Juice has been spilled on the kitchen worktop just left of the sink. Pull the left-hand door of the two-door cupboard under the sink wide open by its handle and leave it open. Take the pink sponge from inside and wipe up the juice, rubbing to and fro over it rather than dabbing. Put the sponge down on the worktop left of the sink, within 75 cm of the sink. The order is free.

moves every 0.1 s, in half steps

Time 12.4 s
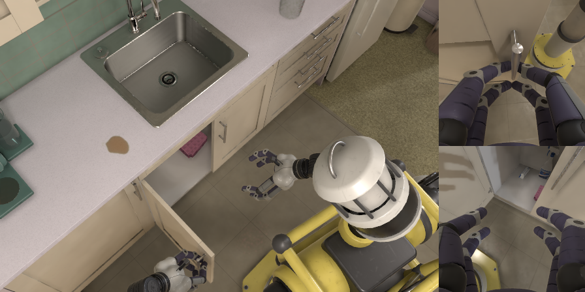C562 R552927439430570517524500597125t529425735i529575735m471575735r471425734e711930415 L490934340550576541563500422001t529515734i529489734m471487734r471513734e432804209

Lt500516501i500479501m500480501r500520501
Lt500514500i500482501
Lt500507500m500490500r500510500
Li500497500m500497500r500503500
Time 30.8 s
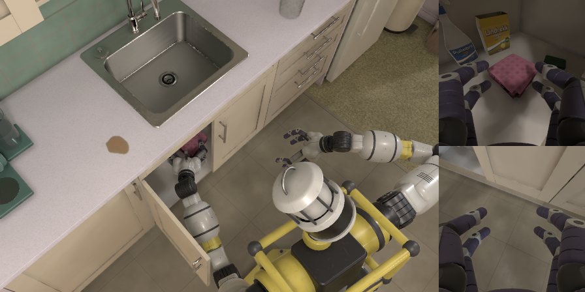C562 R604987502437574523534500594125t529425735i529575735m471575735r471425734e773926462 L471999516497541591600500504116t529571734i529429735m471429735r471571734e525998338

L505500487522488478500e547512474
L501500490521486477500e540510476
L501502492518486479500e522512472
L502504494515488482500e507512473
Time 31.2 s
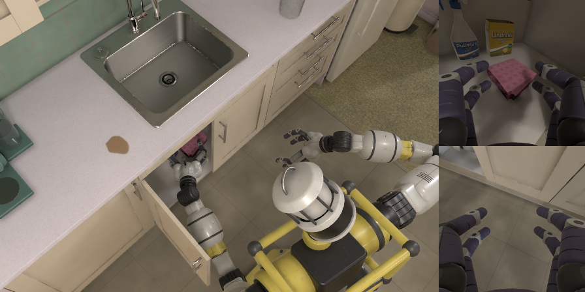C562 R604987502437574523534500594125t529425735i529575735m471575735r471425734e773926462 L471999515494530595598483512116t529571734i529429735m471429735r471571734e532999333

L501502496510492489500
L501500498506498496500
hold
hold
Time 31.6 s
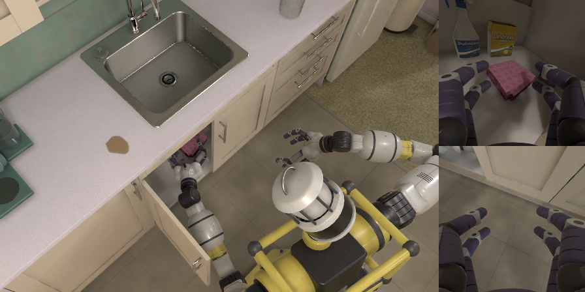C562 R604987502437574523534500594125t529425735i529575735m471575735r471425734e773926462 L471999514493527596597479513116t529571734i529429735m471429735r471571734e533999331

hold
R500496500 L499496502e484500492
R499484502e499492497 L499480502502500501500e442492473
R499464502502500501500e498480493 L497458503e406474459
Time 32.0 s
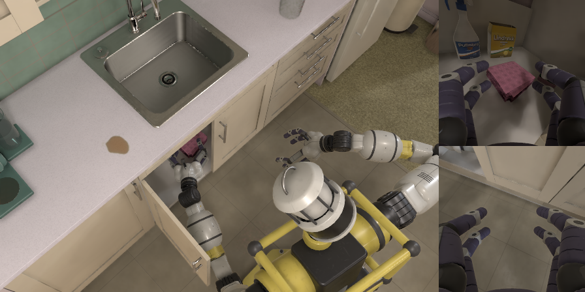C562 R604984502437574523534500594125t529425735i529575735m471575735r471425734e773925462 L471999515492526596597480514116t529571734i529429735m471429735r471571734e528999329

R499448502e498468493 L497442501e397456460
R500444500e498462495 L500442500e404446467
R497500501e502500501 L503510499499502497500
hold
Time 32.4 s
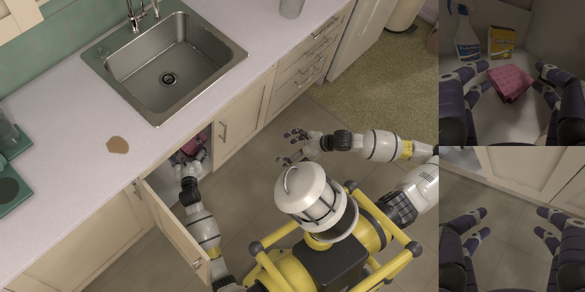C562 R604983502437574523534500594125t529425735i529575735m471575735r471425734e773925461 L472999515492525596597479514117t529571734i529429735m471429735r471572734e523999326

R499484504 L503492503
R500504500 L500506500500500500500
L500502500
L500498500501500498500
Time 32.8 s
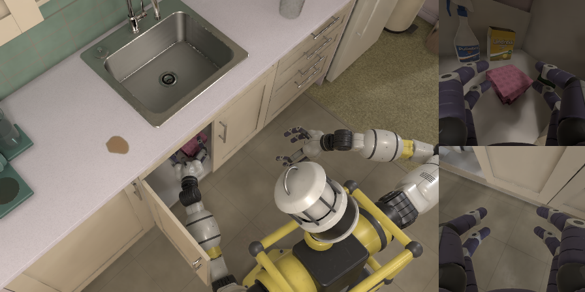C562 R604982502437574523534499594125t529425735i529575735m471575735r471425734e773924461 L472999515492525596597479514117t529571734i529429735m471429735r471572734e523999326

L502496505501498492500
L506492513503496484500
L511490523505496474500
L513490530507496467500
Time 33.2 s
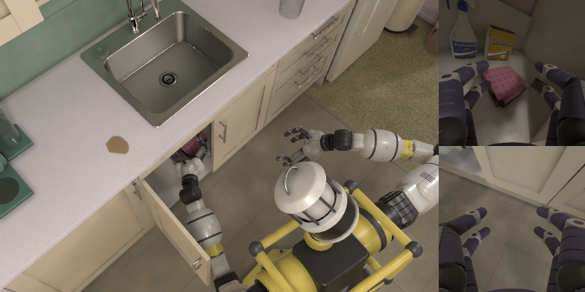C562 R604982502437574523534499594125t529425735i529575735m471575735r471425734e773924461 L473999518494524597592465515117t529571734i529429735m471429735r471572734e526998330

L516490533507498462500
L520494533507500460500
L522494535507502460500
L522496533507502462500e506488532
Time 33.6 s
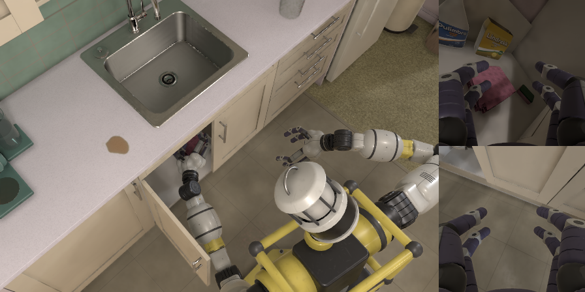C562 R604982502437574523534499594125t529425735i529575735m471575735r471425734e773924461 L478998526500519598578439512117t529571734i529429735m471429735r471572734e527996336

L523496531507504462500e504488531
L526494530507506462500e502488530
L524496529506506464500e482490521
L524494529505506461500e468492514
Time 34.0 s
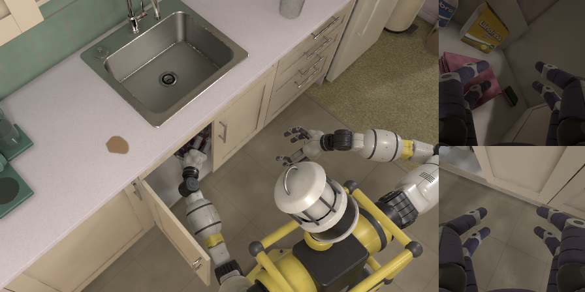C562 R604982502437574523534499594125t529425735i529575735m471575735r471425734e773924461 L484997532509514599559419506117t529571734i529429735m471429735r471572734e527993342

L520494528503504461500e473490516
L519496526503504461500e491486525
L520496528505504461500
L517494529504504463500e485486524
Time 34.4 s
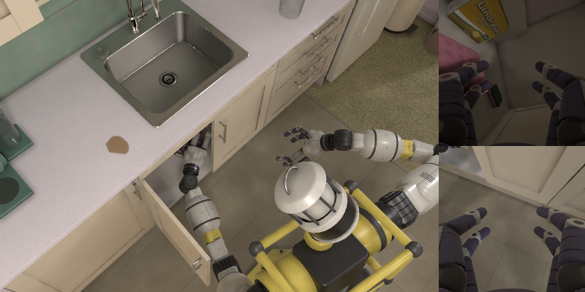C562 R604982502437574523534499594125t529425735i529575735m471575735r471425734e773924461 L487995537514508599537407503117t529571734i529429735m471429735r471572734e524991347

L516496533502502463500e481486523
L512496534500500462500
L517496538501500460500e498482531
L514498539499498461500e491484526
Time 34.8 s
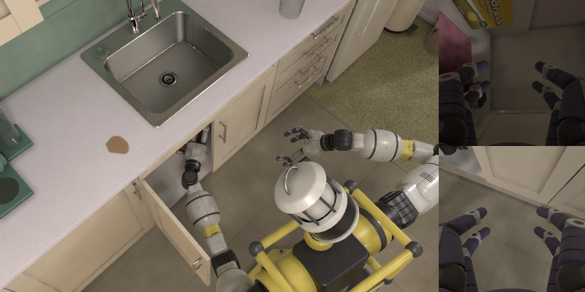C562 R604982502437574523534499594125t529425735i529575735m471575735r471425734e773924461 L491994545517501599505400501117t529571734i529429735m471429735r471572734e522987353

L512502538496498463500e492482529
L516504539496498463500e484482526
L520506541492498463500e483480526
L520512539487498464500e486480527
